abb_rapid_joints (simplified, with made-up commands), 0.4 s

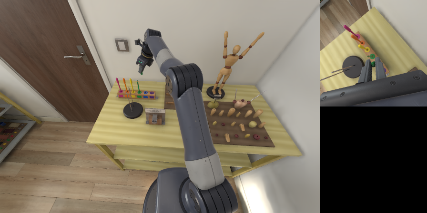R joints -22 55 29 18 79 -47, 669 325 232, 16 39 -91, 93 -37 1, 12. Torso joints 441. Base. Head 4 50. Camera 19 160 662, 64 4 -77, 7 -100 0
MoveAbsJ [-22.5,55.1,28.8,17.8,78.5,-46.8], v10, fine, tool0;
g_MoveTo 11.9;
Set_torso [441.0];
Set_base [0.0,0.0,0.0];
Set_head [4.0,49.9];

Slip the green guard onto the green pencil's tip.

MoveAbsJ [-25.2,56.6,30.0,18.4,75.4,-46.9], v150, fine, tool0;
g_MoveTo 9.0;
Set_base [0.0,0.1,0.0];
Set_head [4.0,49.7];
